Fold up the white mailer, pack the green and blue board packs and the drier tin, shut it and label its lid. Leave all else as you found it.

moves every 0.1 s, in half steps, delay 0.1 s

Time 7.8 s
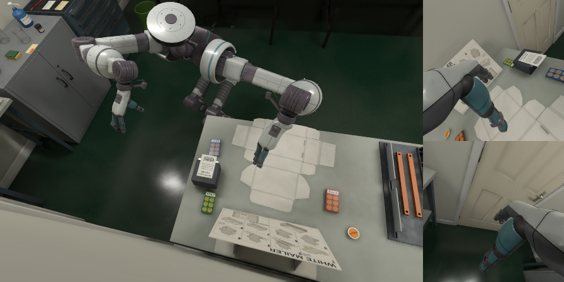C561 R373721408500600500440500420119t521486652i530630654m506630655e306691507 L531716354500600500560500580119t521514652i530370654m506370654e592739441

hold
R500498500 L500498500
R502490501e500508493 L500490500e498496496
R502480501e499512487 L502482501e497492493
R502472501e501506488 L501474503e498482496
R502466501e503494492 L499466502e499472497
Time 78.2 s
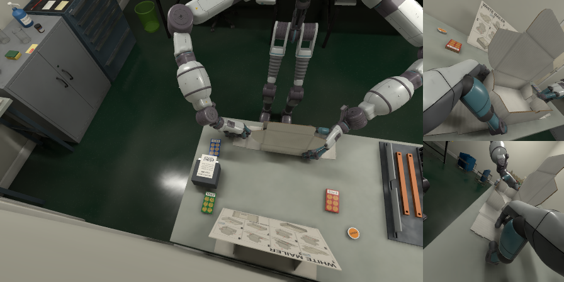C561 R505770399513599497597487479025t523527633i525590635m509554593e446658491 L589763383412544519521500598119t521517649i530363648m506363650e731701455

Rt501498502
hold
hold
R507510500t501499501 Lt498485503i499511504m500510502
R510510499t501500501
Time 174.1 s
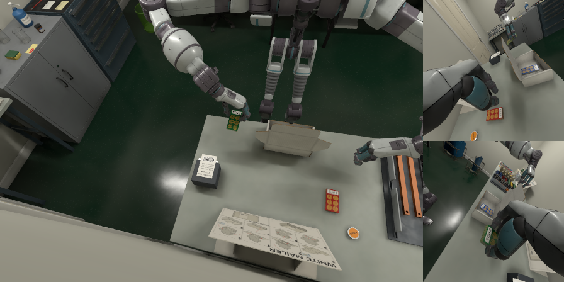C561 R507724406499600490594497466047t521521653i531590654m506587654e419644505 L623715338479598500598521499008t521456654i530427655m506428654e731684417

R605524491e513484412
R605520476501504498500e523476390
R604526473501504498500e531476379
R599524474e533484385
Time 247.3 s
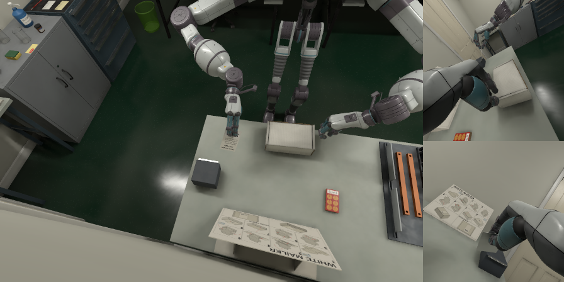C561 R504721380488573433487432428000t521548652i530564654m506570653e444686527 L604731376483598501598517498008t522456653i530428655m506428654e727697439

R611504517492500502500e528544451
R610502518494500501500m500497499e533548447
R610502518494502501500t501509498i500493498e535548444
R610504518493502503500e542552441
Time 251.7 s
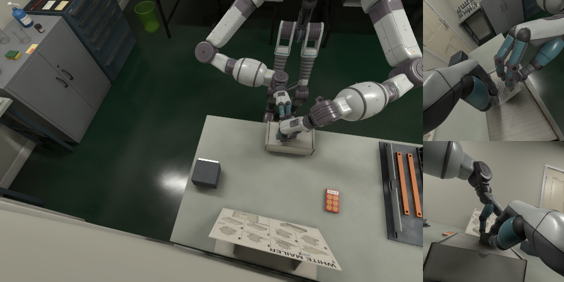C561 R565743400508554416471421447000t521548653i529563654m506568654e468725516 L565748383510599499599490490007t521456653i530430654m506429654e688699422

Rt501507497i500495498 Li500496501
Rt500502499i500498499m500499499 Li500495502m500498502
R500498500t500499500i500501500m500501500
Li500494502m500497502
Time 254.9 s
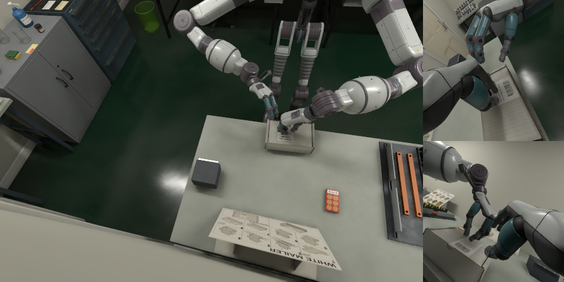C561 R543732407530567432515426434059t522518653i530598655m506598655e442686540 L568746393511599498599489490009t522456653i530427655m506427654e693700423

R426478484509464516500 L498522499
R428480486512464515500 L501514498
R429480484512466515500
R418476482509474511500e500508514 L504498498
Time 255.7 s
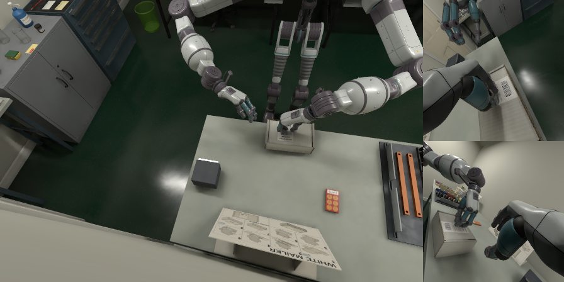C561 R515724402539579453550438439059t522518653i530598655m506598655e440681546 L567745394510599499599489490008t522457653i530428655m506428654e693700424

L513502552e524500507
L509510540
L502518518
L499524504
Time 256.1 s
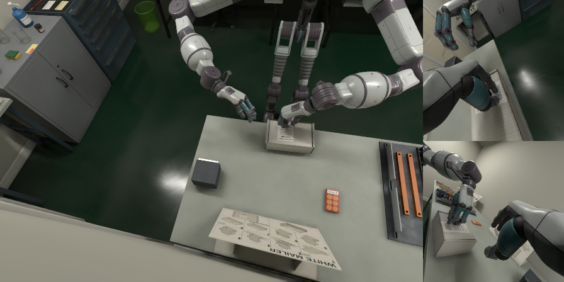C561 R515724402539579453550438439059t522518653i530598655m506598655e440680546 L569746402511599498599489490009t522456653i530427655m506428654e697700425

L500526500
R500500500 L500516500
L503510499
L503494499
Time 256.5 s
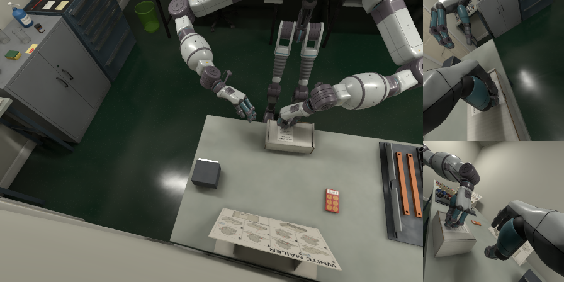C561 R515724402539579452550438439059t522518653i530598655m506598655e440680547 L569748402510599499599490490007t522456653i530429654m506428654e697701425

L506474499t500503501i500496501m500496501
L517442497499498504500t500506500i500493500m500493500
L535424494501494510500t500509500i500491500m500491500
L564432490501492513500t500511500i500490500m500490500
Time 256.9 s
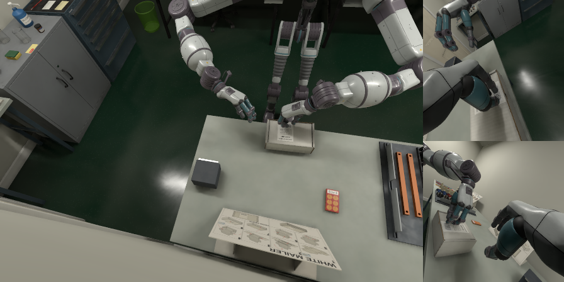C561 R515724402539579453550438439059t522518653i530598655m506598655e440680547 L571740402508600499599492492016t522460653i530424655m506423654e702698426

L588454487501492513500t500512500i500489500m500489500e597476535
L599470484501492513500t500512500i500489500m500489500e606478547
L600476483501492513500t500512500i500489500m500489500e603480552
L599480484501494513500t500510500i500490500m500490500e598480558
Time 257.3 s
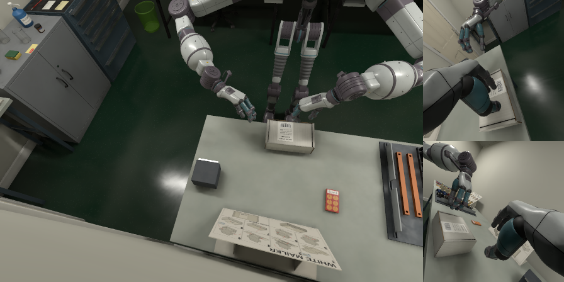C561 R515724402539579452550438439059t522518653i530598655m506598655e440680547 L589730400499600499600501497044t521474653i530410655m505410654e723693435

L599476484501492513500
L598474486502492511500
L601480486502492511500
L599478484501492513500
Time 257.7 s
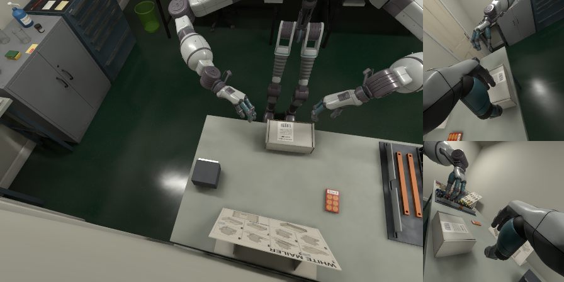C561 R515724402539579452550438439059t522518653i530598655m506598655e440680547 L612725397488599498599512504060t521482653i530402655m505401654e742688449

L592478484502494511500
L559486491503496507500
hold
L498502499
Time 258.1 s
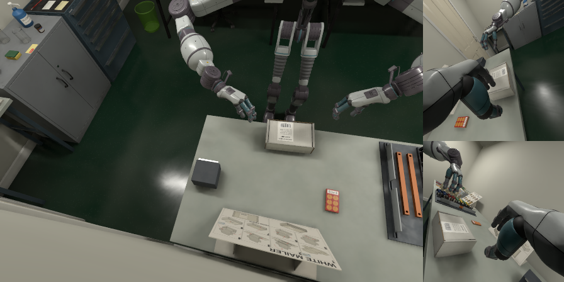C561 R515724402539579452550438439059t522518653i530598655m506598655e440680547 L625721395482598499598518507060t521482653i530402655m505401654e751684458

hold
hold
hold
L502500501
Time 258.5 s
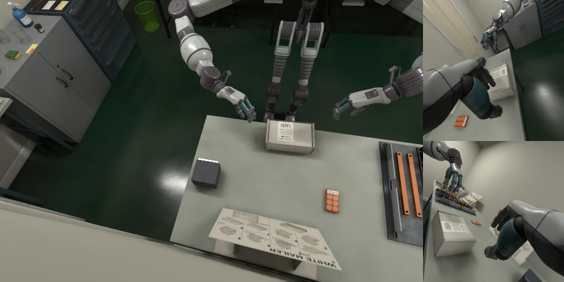C561 R515724402539579453550438439059t522518653i530598655m506598655e440680547 L625721395483599499598517507060t521482653i530402655m505401654e751684458

R502500501 L502500501
hold
hold
hold
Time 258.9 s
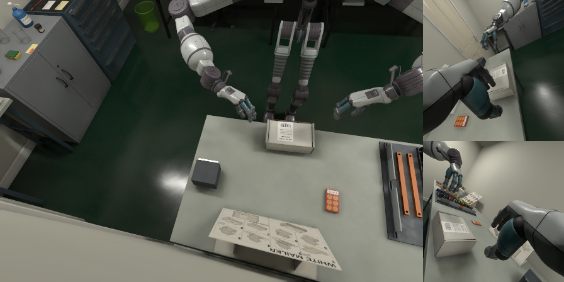C561 R515724402539579453550438439059t522518653i530598655m506598655e440680547 L625721395483599499598517507060t521482653i530402655m505401654e751684458

hold
hold
hold
hold
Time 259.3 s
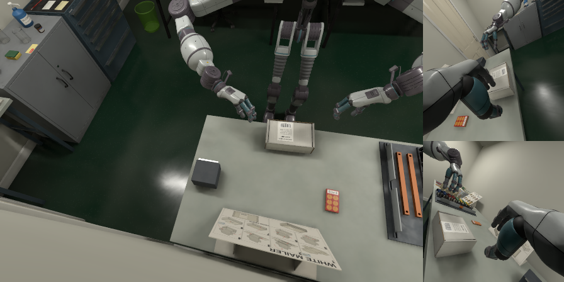C561 R515724402539579452550438439059t522518653i530598655m506598655e440680547 L625721395483599499598517507060t521482653i530402655m505401654e751684458

hold
hold
hold
hold
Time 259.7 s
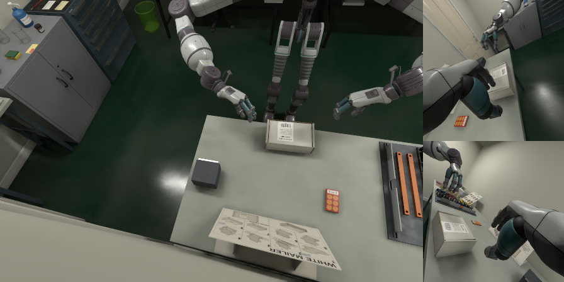C561 R515724402539579453550438439059t522518653i530598655m506598655e440680547 L625721395483599499598517507060t521482653i530402655m505401654e751684458

done
